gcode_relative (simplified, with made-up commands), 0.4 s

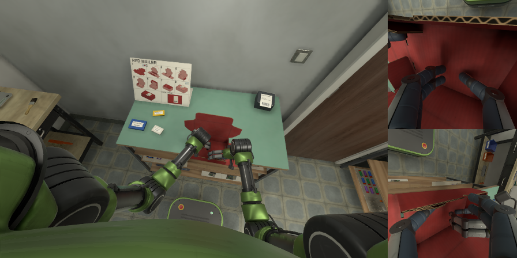R 411 -57 69, -4 66 -75, -21 73 65, 60, tips 0 -39 146, 12 38 147, -12 37 146. L 483 10 28, 19 -39 -90, 6 92 -39, 24, tips 0 21 145, 12 -20 147, -12 -20 147. Base. Camera 92 10 935, 49 8 -87, 17 -99 0

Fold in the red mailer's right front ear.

T1 G91 G1 X28.7 Y-44.4 Z2.9 A0.0 B0.0 C0.0 S59.0
T2 G91 G1 X0.4 Y0.0 Z-0.2 A0.0 B0.0 C0.0 S51.9
T2 M100 (thumb) 0.0 -0.9 -0.7
